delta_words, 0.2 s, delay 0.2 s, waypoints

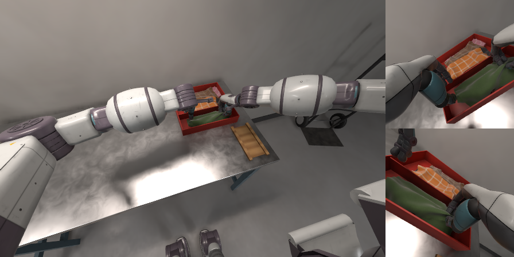R 188 622 561, -1 100 3, -34 -3 94, 8, tips 23 48 149, 30 75 152, 6 78 152. L -16 561 504, 7 100 2, 20 1 -98, 36, tips 21 -30 153, 30 -86 154, 6 -87 154. Base. Head -14 54. Camera 672, 0 81 58, 100 0 0

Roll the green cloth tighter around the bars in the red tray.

R down 2 away 2 close 8t500505499i500494499m500497500 L right 1 open 1t500500500i500500500m500501500 B500500500 E501500
